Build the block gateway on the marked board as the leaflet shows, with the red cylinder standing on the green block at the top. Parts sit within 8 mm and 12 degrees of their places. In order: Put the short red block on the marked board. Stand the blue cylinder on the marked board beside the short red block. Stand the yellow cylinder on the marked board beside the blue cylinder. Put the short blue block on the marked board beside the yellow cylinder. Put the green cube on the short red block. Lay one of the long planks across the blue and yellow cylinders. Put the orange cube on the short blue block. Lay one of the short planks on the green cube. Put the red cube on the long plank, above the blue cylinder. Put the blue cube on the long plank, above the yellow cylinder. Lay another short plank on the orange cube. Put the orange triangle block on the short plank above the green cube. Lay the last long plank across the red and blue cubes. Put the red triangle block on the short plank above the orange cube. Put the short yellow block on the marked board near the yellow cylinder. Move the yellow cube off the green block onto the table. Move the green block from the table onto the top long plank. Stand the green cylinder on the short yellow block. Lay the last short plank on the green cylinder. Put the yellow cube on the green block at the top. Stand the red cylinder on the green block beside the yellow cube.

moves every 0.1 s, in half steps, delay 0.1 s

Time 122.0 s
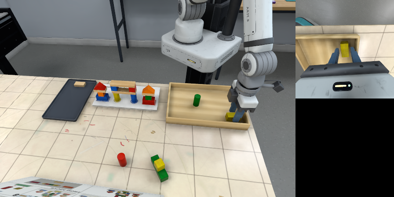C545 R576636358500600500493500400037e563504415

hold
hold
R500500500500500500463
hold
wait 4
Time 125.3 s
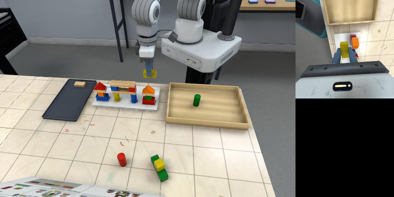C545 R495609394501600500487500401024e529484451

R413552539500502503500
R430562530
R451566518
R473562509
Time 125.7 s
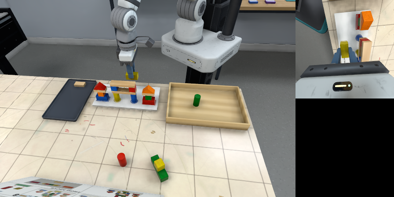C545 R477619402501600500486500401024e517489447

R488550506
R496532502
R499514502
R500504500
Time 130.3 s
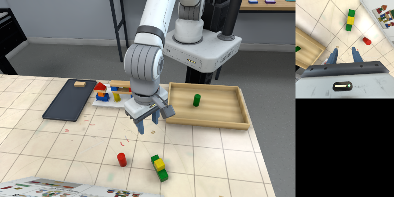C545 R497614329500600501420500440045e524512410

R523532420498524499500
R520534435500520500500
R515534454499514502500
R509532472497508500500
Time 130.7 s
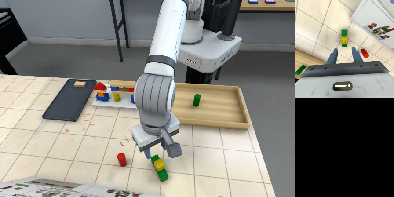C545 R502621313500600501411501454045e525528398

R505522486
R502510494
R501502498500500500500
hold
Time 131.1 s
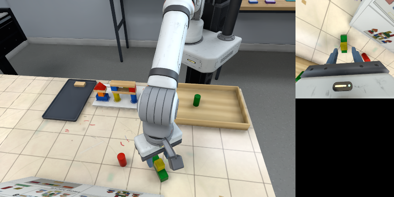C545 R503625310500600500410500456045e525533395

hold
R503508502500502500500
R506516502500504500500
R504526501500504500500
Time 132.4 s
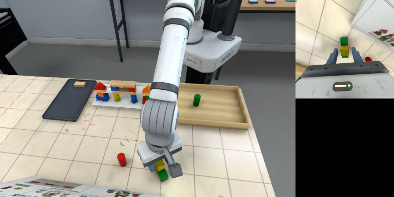C545 R504633311500600500409500458045e525537393

R502500501500500500460
R502500501500500500460
R500500500500500500460
R500498500500500500467
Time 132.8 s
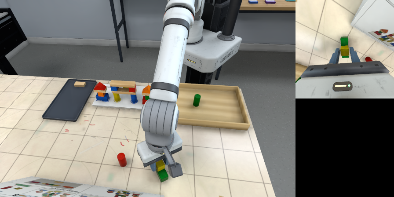C545 R504633311500600500409500458029e525537393

hold
hold
R500496500
R499482502
R497464508
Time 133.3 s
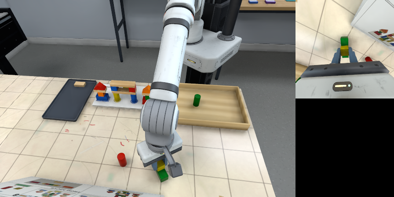C545 R504633311500600500409500458024e525537393

R487460530
R474468553500502500500
R464486573500504500500
R461506581500504500500
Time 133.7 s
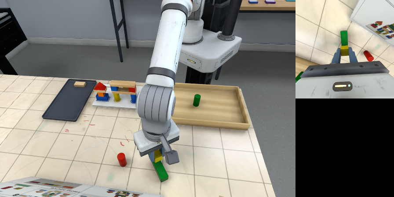C545 R501626316500600500409500458024e524528398

R467524573
R474532558500502500500
R485536536502502501500
R493532520
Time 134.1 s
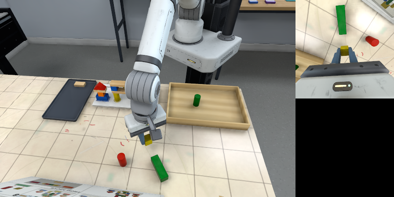C545 R494630331500600500408500460024e520520405

R497520508
hold
hold
hold
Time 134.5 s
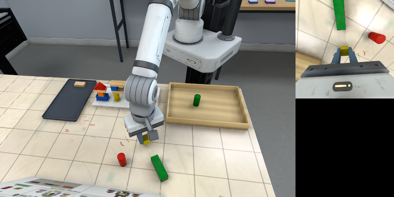C545 R493635334500600500408500461024e519521405

R503510500
R503522500
R500524500
R500520500
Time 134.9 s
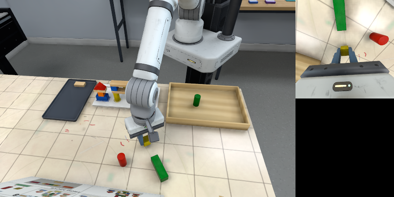C545 R493637334500600500408500461024e519522404

R500512500
hold
R500502500
hold
hold
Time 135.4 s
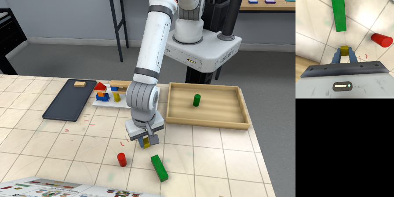C545 R493640333500600500408500461024e519524403

R500500500500500500521
hold
hold
hold
hold
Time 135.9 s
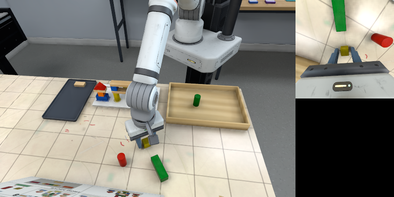C545 R493640333500600500408500461044e519524403

hold
R500498500
R500484500
R500466500
R502450497
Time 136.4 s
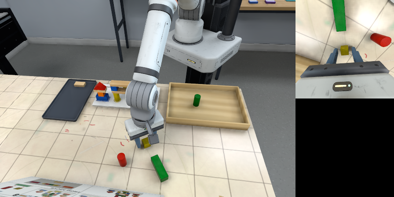C545 R493638333500600500408500461045e519523403

R507442488
R518446463
R529458439
R536480427
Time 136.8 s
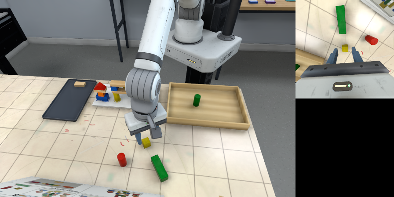C545 R496627328500600500408500461045e521520405

R534496425
R529512439
R524520453
R513526470
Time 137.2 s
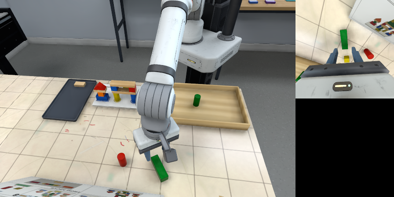C545 R503627314500600501408500461045e525529398

R508526483
R503516492
R502504497
hold
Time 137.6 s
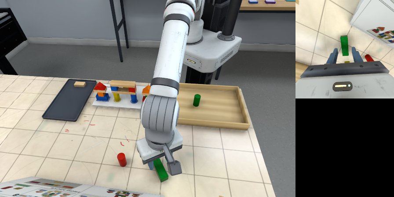C545 R504631311500600500408500461045e526535394

hold
R500516500
R498532499
R498538499
R500530500
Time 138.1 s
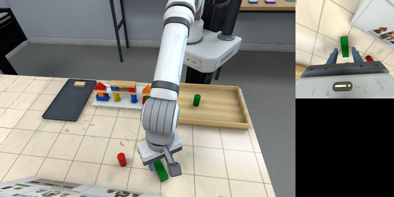C545 R504634311500600500408500461045e525537393

R500522503
R502516501
R500508500
hold
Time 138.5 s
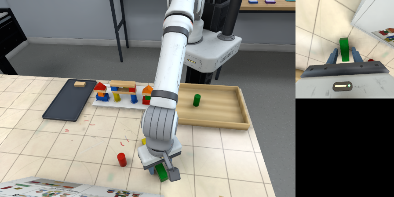C545 R504639311500600500408500461045e525540392

hold
R500498500500500500460
R500498500500500500460
R500500500500500500460
R500500500500500500460
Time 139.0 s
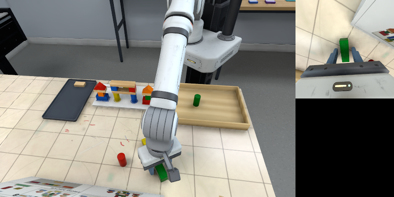C545 R504640311500600500408500461041e525540392

hold
hold
R500496500
R500482500
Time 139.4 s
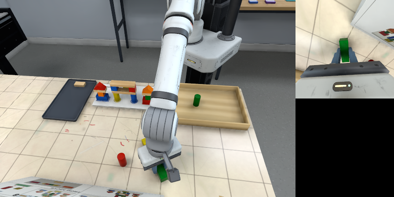C545 R504640311500600500408500461024e525540392

R499464502
R496448512500496500500
R489440527500492500500
R478436549500482500500
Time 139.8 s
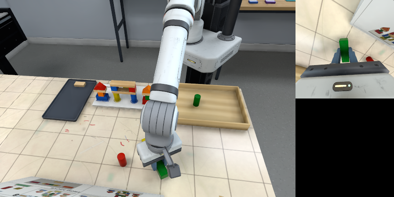C545 R504633312500600500408500460024e525536394

R471440568501474498500
R464446583501468498500
R461452588501466498500
R461456591500466500500
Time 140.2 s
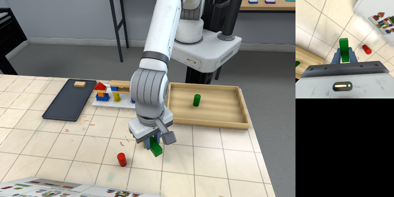C545 R499622322500600500415500448024e523520404

R461460591500464500500
R460462593503464500500
R459464594503464500500
R459466594503464500500
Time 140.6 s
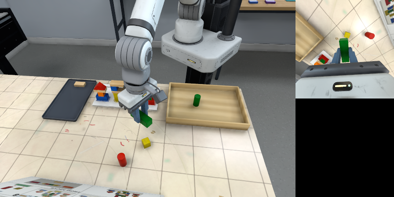C545 R489613343500600499434500425024e521506418

R459468594500464500500
R459472594500464500500
R460478593501464498500
R463482588503464500500
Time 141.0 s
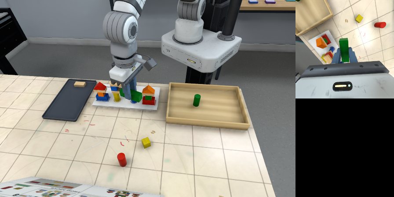C545 R481607361500600499452500412024e519496431

R464488581502468501500
R470496570500474500500
R474504558500478500500
R483512539502484501500
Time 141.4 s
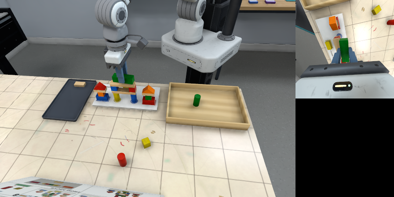C545 R473604380500600500477500403024e518491441

R489518524502490501500
R496514512
hold
R500498500500500500500
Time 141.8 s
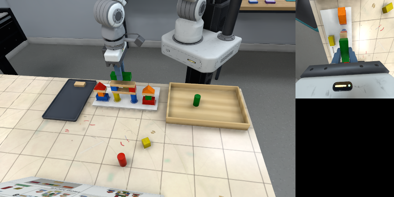C545 R470607386500600500485500401024e517490443

hold
R500502500
R500510500
R500520500
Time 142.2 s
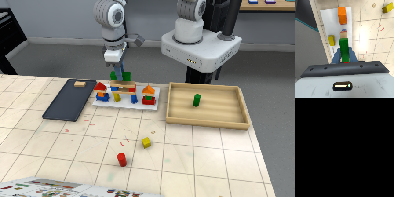C545 R470607386500600500485500401024e517491443

R498522499
R498518499
R500512500
R502508501
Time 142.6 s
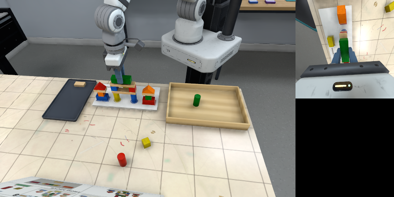C545 R470611386500600500485500401024e515492441

hold
hold
hold
R500500500501500498521
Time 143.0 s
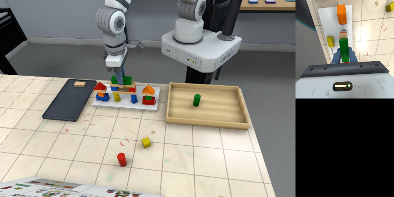C545 R470612386499600500485500401024e515492441

hold
hold
R500500500
hold
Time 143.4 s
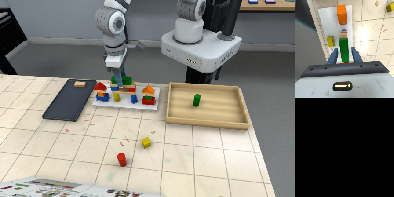C545 R470612386500600501485501401045e515492441

hold
R500490500
R500472500
R507456500
R520446497
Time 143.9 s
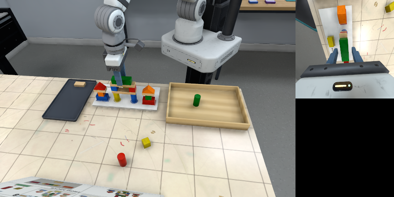C545 R470609386500600501485501401045e516492442

R545452494
R577472491
R600492491
R608506490
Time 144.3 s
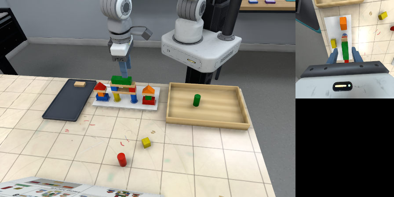C545 R479600385500600500485500401045e523487446

R608514490
R607518488
R607522488498500499500
R607526488
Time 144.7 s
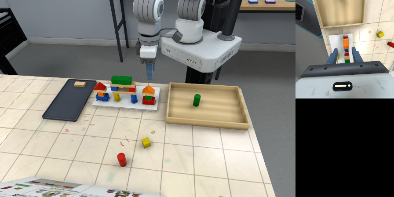C545 R502603383500600501485501401045e532484448

R604530489
R604534489
R598538489
R591540489
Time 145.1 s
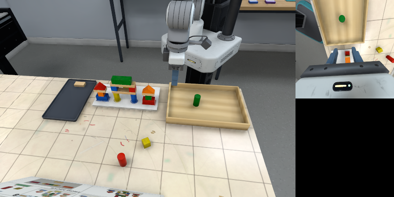C545 R524609380500600500485500401045e540484445

R579540492
R565540494
R546538495
R528534496
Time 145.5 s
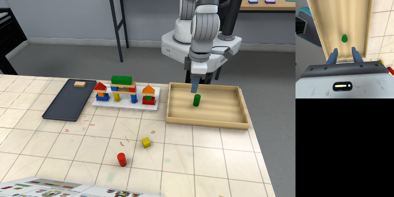C545 R541617379500600500485500401045e545487439

R514524498
hold
hold
R500500500
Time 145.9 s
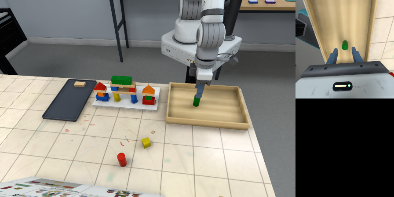C545 R545622378500600500485500401045e547489434

hold
R500510500
R501528498
R500542497
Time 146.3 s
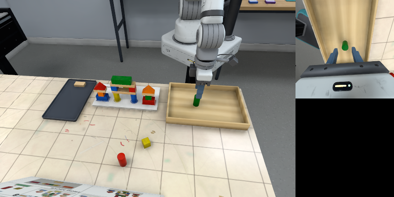C545 R545624378500600500485500401045e547489434

R501542498
R500532500
R500522500
R499514502
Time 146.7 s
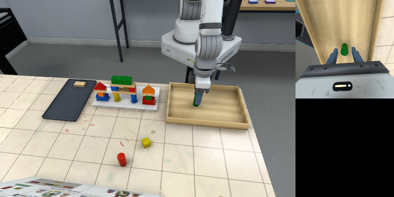C545 R545632378500600500485500401045e546493427

R500506500
hold
R500500500
hold
R500500500500500500460
R500500500500500500460
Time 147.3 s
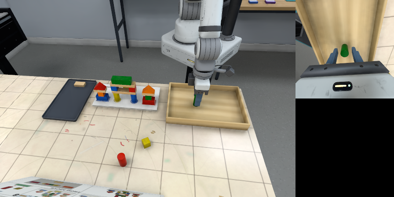C545 R545633378500600500485500401045e546494426

R500500500500500500460
R500498500500500500460
R500498500500500500466
hold
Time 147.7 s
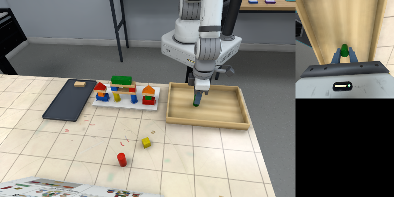C545 R545633378500600500485500401024e546494426

hold
hold
R502490501
R502474501
R493454502
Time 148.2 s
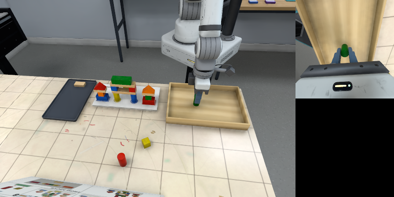C545 R545632378500600500485500401023e546494426

R482440507
R461436515
R436442524
R414452530
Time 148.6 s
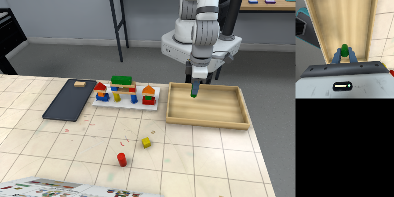C545 R539620380501600500485500401023e545488436

R403464535
R399474537
R398482538
R395490538
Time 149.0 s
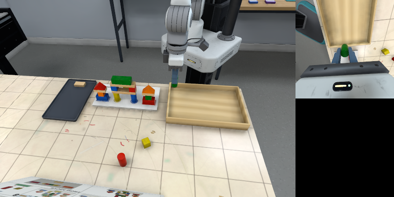C545 R519612387501600500485500401023e538484446

R395496538
R395502538
R395506538
R398512535
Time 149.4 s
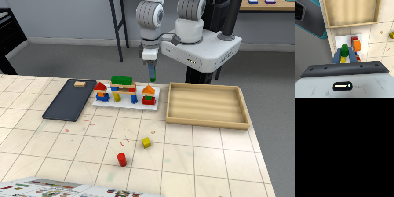C545 R497612395501600500485500401023e530484450

R405518533
R417522530
R431526525
R449528517
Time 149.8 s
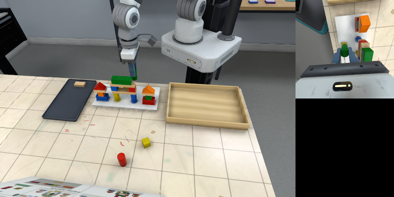C545 R479615402501600500485500401023e520487449

R470530510
R485524506
hold
hold
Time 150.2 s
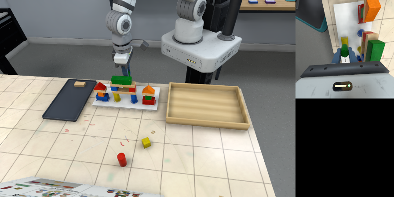C545 R473621404500600500485500401023e514490447

hold
R500500500
R498502499
R498510499
R500520500
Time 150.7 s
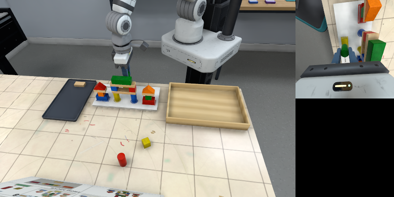C545 R472621404500600500485500401023e514490447

R500524500
R500520500
R500512500
R500506500
